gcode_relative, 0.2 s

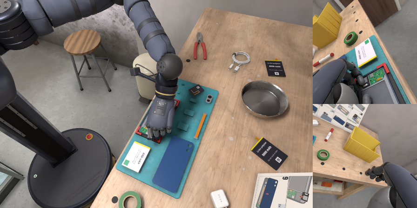R 373 13 281, 0 0 -100, 100 0 0, 96, tips 15 -12 123, 21 106 124, 4 106 125, -13 107 122, -28 104 102. L 456 388 19, 1 0 -100, -51 86 0, 10, tips 18 -29 107, 18 -64 107, 6 -43 74, -10 -41 63, -22 -40 58. Base. Camera 700 217 616, -45 33 -83, 66 75 -6

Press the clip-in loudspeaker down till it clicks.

T2 G91 G1 X-0.4 Y-0.3 Z-6.4 A0.0 B0.0 C0.0 S10.3
T2 M100 (ring) 0.0 0.1 1.2
